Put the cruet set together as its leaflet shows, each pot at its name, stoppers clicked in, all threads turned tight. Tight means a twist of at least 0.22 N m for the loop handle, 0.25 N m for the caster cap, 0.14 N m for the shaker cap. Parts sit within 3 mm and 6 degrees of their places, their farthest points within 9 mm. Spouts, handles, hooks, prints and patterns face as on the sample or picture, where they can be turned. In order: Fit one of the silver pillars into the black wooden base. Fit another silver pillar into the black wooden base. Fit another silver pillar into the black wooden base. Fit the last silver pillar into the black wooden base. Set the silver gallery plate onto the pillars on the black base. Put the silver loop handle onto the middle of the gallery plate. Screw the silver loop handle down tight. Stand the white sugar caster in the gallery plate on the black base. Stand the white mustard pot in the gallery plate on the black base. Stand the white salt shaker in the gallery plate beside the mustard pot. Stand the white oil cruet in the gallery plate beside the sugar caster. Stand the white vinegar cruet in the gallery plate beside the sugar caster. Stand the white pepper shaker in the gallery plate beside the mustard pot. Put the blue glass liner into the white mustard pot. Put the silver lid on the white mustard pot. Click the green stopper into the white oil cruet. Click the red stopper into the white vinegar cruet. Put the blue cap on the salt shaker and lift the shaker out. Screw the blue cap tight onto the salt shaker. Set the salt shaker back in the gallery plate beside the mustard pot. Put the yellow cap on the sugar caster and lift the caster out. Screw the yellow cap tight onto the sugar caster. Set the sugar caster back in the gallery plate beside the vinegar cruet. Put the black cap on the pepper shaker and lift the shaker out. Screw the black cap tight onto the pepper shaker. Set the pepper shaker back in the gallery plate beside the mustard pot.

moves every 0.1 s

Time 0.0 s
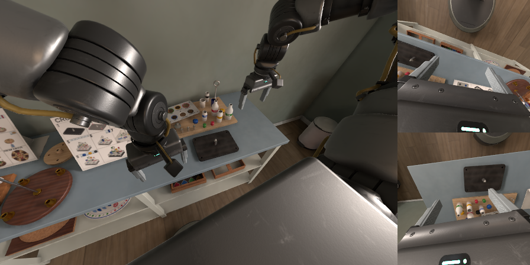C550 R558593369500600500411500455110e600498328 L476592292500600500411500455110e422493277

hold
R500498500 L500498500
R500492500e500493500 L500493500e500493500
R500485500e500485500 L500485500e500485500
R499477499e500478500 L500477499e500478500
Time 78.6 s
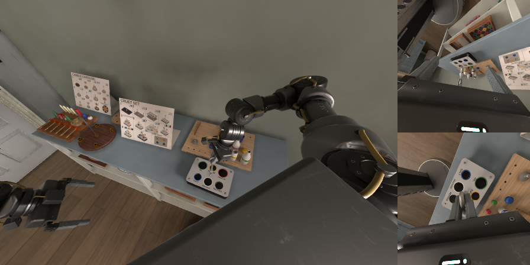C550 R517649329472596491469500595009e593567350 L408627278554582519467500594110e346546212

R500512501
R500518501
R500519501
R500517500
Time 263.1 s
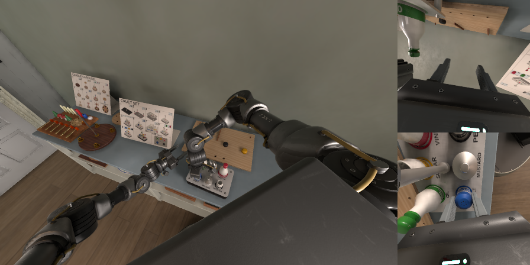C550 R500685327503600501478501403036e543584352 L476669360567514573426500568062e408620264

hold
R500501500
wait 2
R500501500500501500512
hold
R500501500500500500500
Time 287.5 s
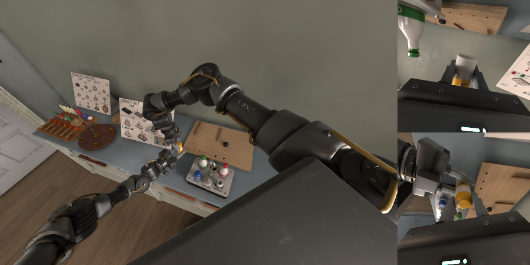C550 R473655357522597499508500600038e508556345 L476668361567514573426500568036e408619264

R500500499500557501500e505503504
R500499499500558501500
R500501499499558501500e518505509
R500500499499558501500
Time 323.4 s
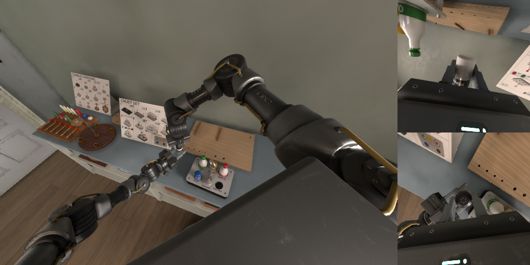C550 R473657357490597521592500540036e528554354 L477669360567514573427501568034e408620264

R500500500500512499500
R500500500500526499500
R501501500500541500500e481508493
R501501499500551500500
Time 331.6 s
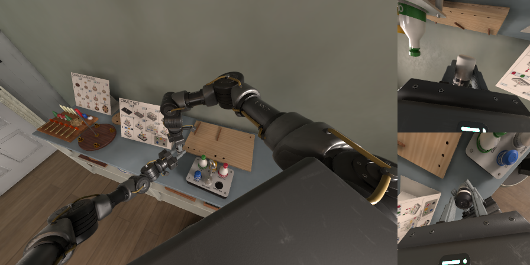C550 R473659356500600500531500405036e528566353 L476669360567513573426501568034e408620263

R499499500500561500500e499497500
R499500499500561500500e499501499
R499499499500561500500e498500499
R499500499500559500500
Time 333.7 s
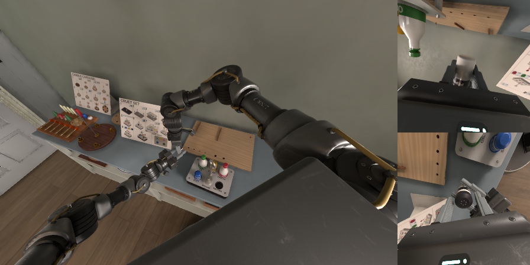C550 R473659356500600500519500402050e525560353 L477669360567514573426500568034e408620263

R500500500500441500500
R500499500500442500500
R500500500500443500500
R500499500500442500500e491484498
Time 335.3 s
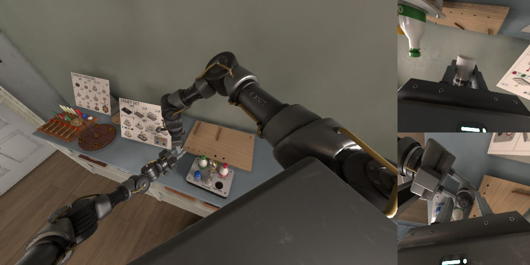C550 R473659356500600500478500598050e521552352 L477669360567514573426500568034e408620263

R500500500499442500500e500500501
R500500500499441500500e500501501
R500501500500444500500
R500500500500452500500e497496500
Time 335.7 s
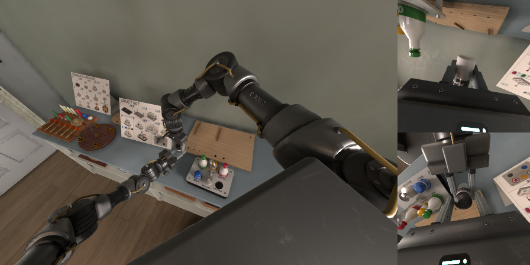C550 R473660356500600500416500554050e521551352 L477669360567514573426500568034e408620263

R500499499500463500500
R500499499500478500500
hold
hold
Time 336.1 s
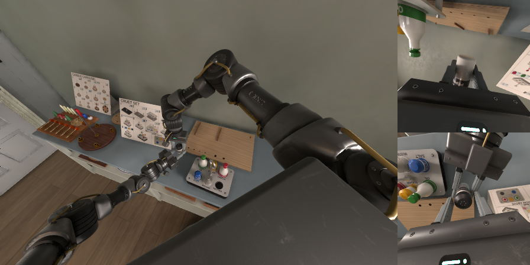C550 R473659356500600500402500521050e520550351 L477669360567514573426500568034e408620263

R500500500500500500460
R500500500500500500460
R500500499500500500460
R500500499500501500462
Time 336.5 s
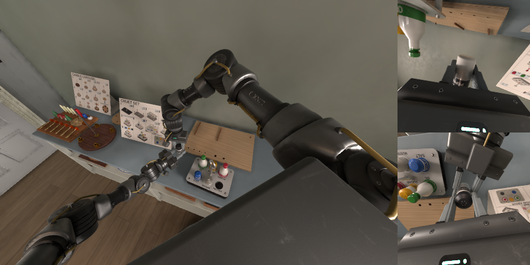C550 R473660356501600500402501521036e520550351 L477669360567514573426500568034e408620263

hold
hold
hold
hold
R499500500500512500500
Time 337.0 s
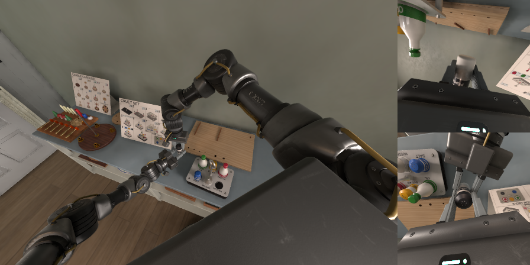C550 R473660356501600500403501522036e520550351 L477669360567514573427500568034e408620263

R499500500500526500500
R499500500500543501500
R500500500500553501500
R500500500500559501500
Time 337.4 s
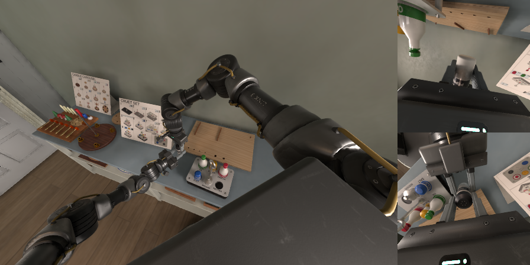C550 R473660356501600500431501573036e522554352 L477669360567514573427500568034e408620263

R499501500500561500500
R499500500500561500500
R499500500501560500500
R500500500501560500500
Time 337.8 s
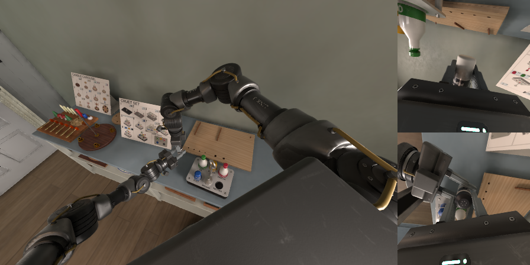C550 R473660356501600499507501600036e525560353 L477669360567513573427500568034e408620263

R500500500501561500500
R500501500501560500500
R499501500501560500500e503512499
R499500500501560500500
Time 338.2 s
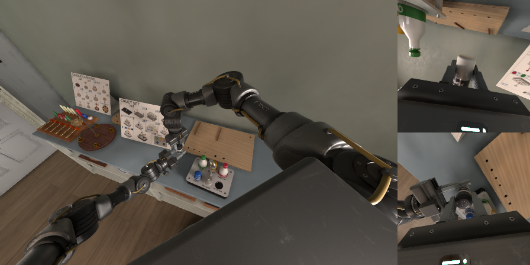C550 R473660356500600499578500563036e527566353 L476669360567513573426500568034e408621263

R499500500501560500500e500502500
R500501500500560500500
R500500500500560500500e498500500
R500500500500561499500e499501499
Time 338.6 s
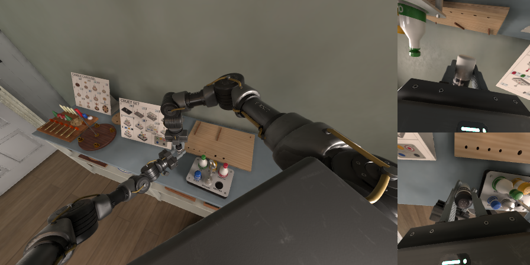C550 R473660356500600499599500487036e528568353 L477669360567513573427500568034e408621263

R500500500501561499500e497498499
R500501500500561499500e497498500
R499500500500560500500e498498500
R499500500500561500500e498499500
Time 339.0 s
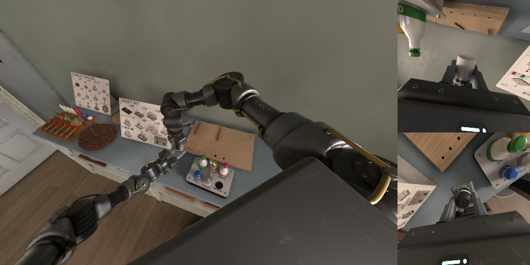C550 R473660356500600500557500418036e528567353 L477669360567514573426501568034e408620263

R499499500500559500500e499499500
R500500499500549500500
R500500499500538500500e499498500
R499500499500523500500
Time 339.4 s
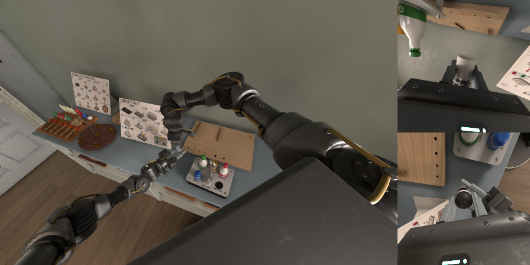C550 R473660356500600500499500400036e528567353 L477669360567514573427500568034e408620263

hold
hold
R500500500
R500500500499500500500
hold
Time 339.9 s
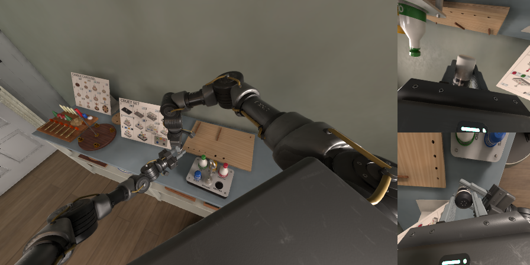C550 R473660356500600500495500400036e528566353 L477669360568514572427501568034e408620263

hold
R499500499500512500500
R499500499500525500500
R500500499500539500500e499499500
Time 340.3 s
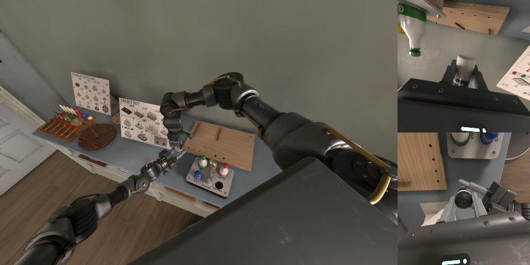C550 R473660356500600500480500402036e528567353 L477669360568514572427501568034e408620263

R500500500499547500500
R500500501500547500500
R500501501500538500500
R501500502501523500500
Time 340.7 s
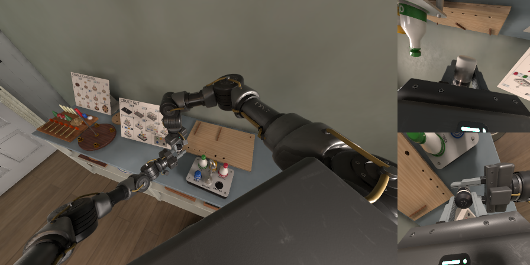C550 R472659356500600499436499423036e528568353 L477668360569514571428500569034e408620264

hold
R502500503
R502501503
hold
L498500498500497500529
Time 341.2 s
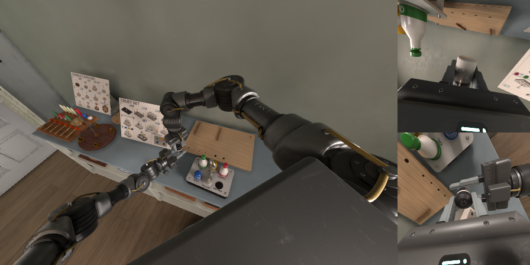C550 R472660356500600499428499431036e528569353 L477668360569514571428500570033e408619264

hold
R502501503501503499500
hold
L499501500
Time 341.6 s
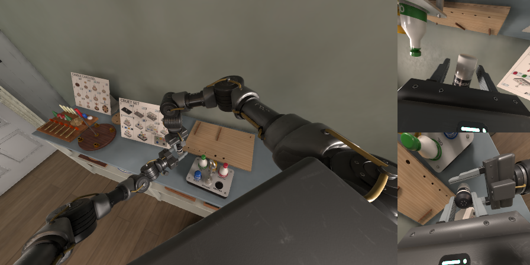C550 R473660356500600500425500433036e528569353 L477668360568514572427500568062e407620264

hold
hold
hold
R500493500e498486502
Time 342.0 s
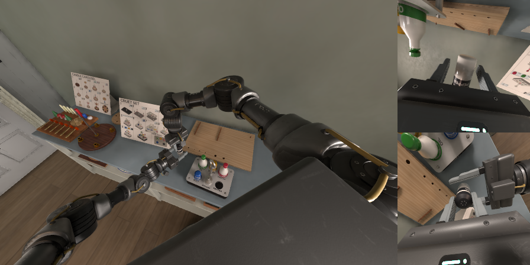C550 R473660356500600499426500433036e528569353 L477669360567514573427500568062e407620263

R500486500e497479503
R499478500e498477503
R500475499e500477503
R500471500e500468502 Le502498501
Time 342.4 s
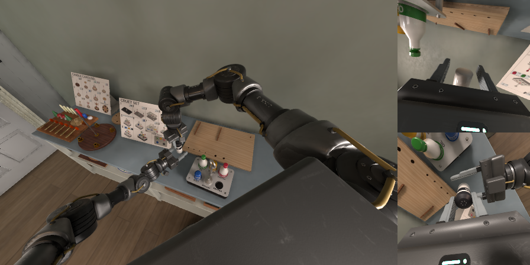C550 R473651356500600500426500433036e528560354 L477668360567514573427500568062e408620263

R503470499e501464502 Le501498501
R507476493500497500500e506472502
R516487484500494500500e515486504
R526497474500489500500e522494506
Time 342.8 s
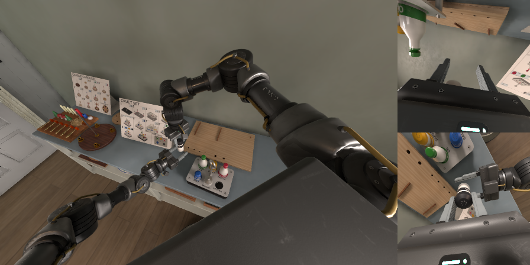C550 R477644352500600500429500429036e531550355 L477669360567514573427500568062e408620264

R534503466500486500500
R539506461499484500500
R542507458499483500500
R542506457499483500500
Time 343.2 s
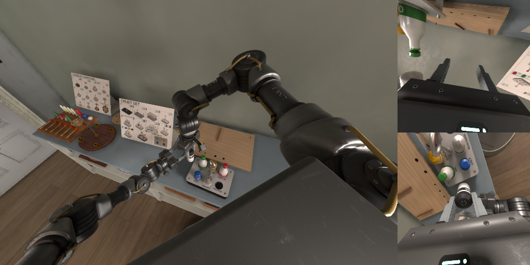C550 R492647337500600500447500416036e541552357 L477669360567514573427500568062e408620264

R542506457500483499500e517504503
R542507458500483499500e514504503
R542507460499483499500
R542507464499485500500
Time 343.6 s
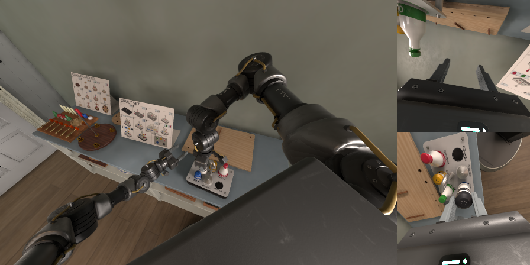C550 R508649321500600500467500405036e548554358 L477669360567514573427500568062e408620264

R541508470499487500500
R537508480500491500500
R532508489500495499500
R527511496500498499500
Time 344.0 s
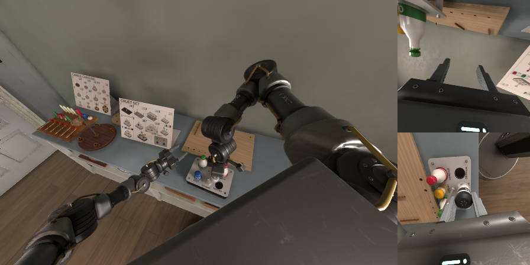C550 R522652314500600500478500402036e554559358 L477669360567514573427500568062e408620264

R524516500
R519525502
R513532502
R507536501
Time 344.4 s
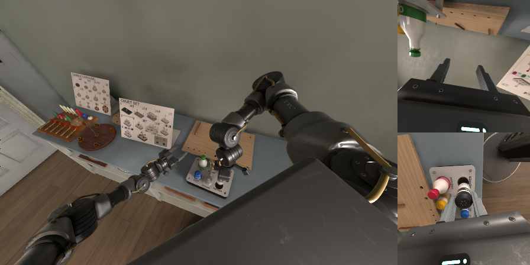C550 R529663314501600500478500402036e564568357 L477669360567514573427500568062e407620264

R502535500
R500528500
R500520499
R500511500
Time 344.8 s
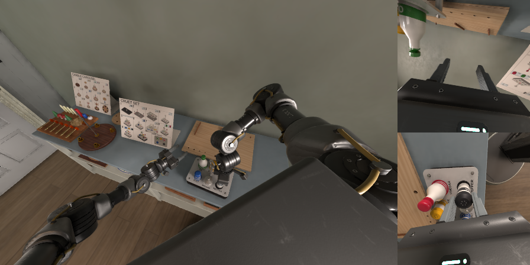C550 R530673314501600500478500402036e568578354 L477669360567514573427500568062e408620264

hold
hold
hold
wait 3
R500504500501500501500
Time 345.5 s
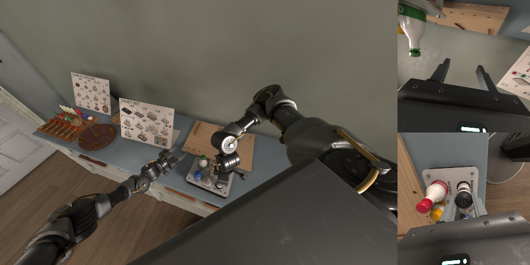C550 R529674314501600500478500402036e569579354 L477669360567514573427500568062e408620264

R499510500502500501500
R499518500502500501500
R499523500
R500520500
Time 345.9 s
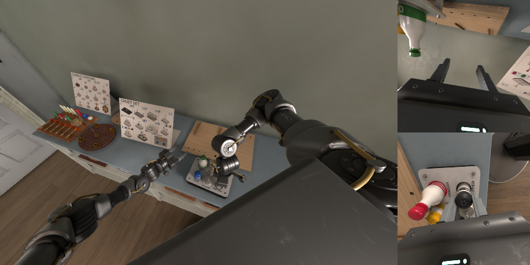C550 R529680315500600502478502402036e570584352 L477669360567514573427500568062e408620264

R500515500
R500510500
R500507500
R500504499
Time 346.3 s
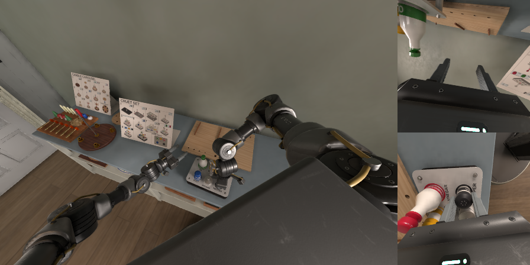C550 R529685315499600502478502402036e571587351 L477669360567514573427500568062e408620264

hold
hold
R500501500500500500512 L495497497
R500500500 L488492494
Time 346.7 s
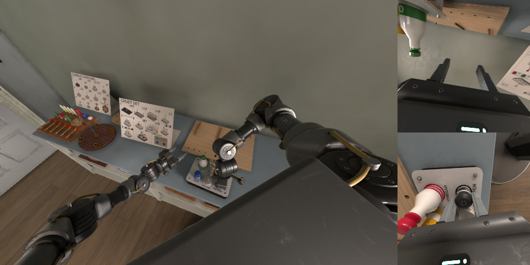C550 R529685315500600502478502402036e571588351 L476669360567514573427500568062e407620263

R500494499 L477486489
R500487499 L470480485
R500479500 L464477482501500500500
R501472501 L462476481e456481483
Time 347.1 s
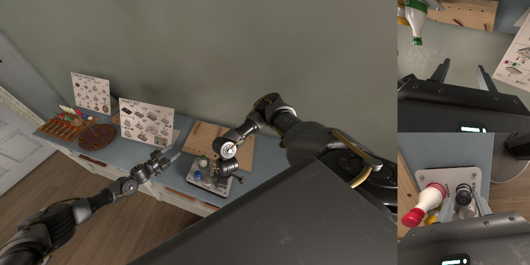C550 R529681315500600502478502402048e570585352 L466662355567514573426500568062e393615258

R503462504500498502500 L463476480e458479482
R508455509500495504500 L464476481e461478481
R515453517501490508500 L468478483
R521455523501487511500 L474482486
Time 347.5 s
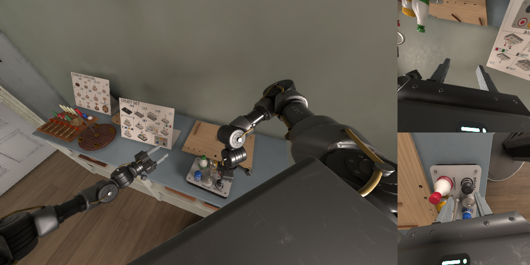C550 R532664318494600502484501401048e580572353 L452653347567514573426500568062e378607251

R527459528500484513500 L482486490
R530463531500482515500 L489492493
R530466532499481516500 L495496497
R528467531499482515500
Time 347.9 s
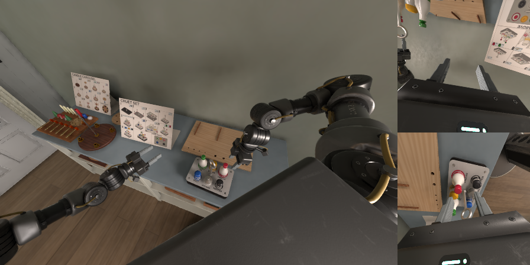C550 R543649330475597498507500400048e617560336 L445649344567514573426500568062e372604247

R523471527498484513500
R519477522498487510500
R514486516498490507500
R510495511499493505500
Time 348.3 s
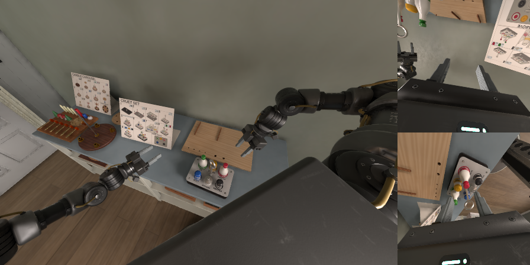C550 R551640339462592490526500403048e631555323 L445649344567514573427500568062e372604247

R507505506499496503500
R504510503499498502500
R501508501
hold
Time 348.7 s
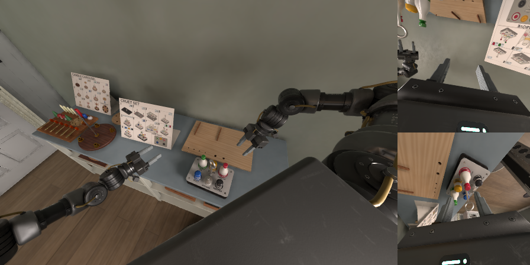C550 R553642341459590487530500405048e631556322 L445649344567514573427500568062e372604247

hold
hold
hold
hold
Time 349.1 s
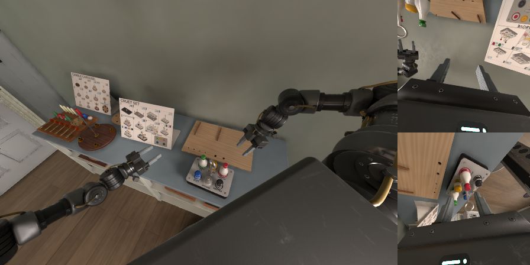C550 R553642341459590487530500404048e631556322 L446649344567514573427500568062e372604247

hold
R500500500
hold
hold
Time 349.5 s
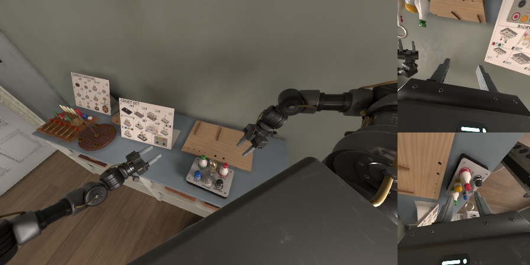C550 R553642341459590487530500404048e631556322 L446649344567514573427500568062e372604247

done
